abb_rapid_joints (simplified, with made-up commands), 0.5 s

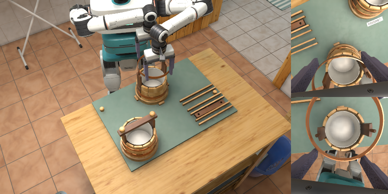R joints 116 -9 -83 81 -64 97 -97, 320 121 267, -2 -1 -100, 17 -99 0, 112. L joints 126 30 -108 89 -61 92 65, 473 147 269, 3 1 -100, 17 -98 -1, 112. Torso joints 384. Base. Camera 1326 7 1282, -58 5 -81, 11 99 -2
T_ROB_R: MoveAbsJ [116.1,-8.6,-83.1,81.1,-63.5,96.6,-97.1], v10, fine, tool0;
T_ROB_R: g_MoveTo 112.4;
T_ROB_L: MoveAbsJ [125.8,29.8,-107.9,89.0,-61.2,91.7,64.8], v10, fine, tool0;
T_ROB_L: g_MoveTo 112.4;
Set_torso [384.4];
Set_base [0.0,0.0,0.0];

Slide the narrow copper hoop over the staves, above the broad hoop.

T_ROB_R: MoveAbsJ [116.3,-8.2,-83.2,81.2,-64.5,96.1,-97.1], v50, fine, tool0;
T_ROB_R: g_MoveTo 111.9;
T_ROB_L: MoveAbsJ [125.6,30.0,-107.7,89.2,-60.0,92.2,64.7], v60, fine, tool0;
T_ROB_L: g_MoveTo 111.7;
Set_base [0.0,0.0,-3.4];
